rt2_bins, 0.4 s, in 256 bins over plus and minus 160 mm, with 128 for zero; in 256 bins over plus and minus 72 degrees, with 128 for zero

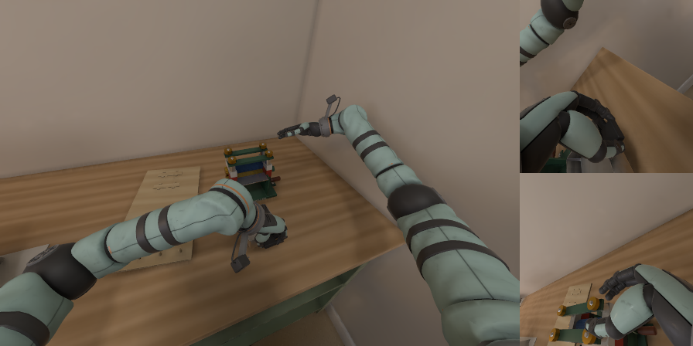R 663 -242 213, -20 97 -15, 88 10 -46, 38, tips 13 14 104, 20 64 106, 6 65 105. L 387 -119 73, 9 2 -100, -16 99 0, 26, tips 13 -21 104, 21 -59 105, 5 -59 105. Base. Camera 175 -24 476, 75 -22 -63, -24 -97 4

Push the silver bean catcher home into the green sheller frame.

0 128 128 128 128 128 128 135 128 128 128 128 128 128 128 128 128 146 120 122 129 120 126 219 128 128 128 128 128 128 128 128 128 128 128 128
